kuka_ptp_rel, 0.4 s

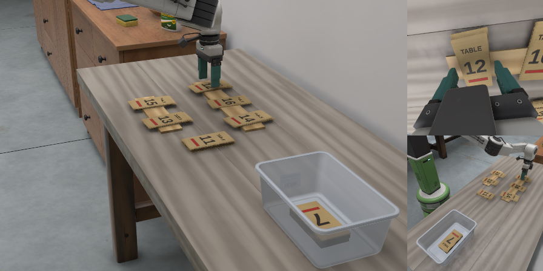R joints -2 69 -98 72 72 -77 74, 839 339 837, 0 0 -100, 6 -100 0, 76. Torso joints 485. Base. Camera 113 -1283 1498, 36 82 -44, 92 -40 0

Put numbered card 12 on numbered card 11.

PTP_REL {A1 -0.52, A2 -0.86, A3 -0.14, A4 -1.52, A5 -0.40, A6 0.85, A7 -1.26}
GRIP(73.4)
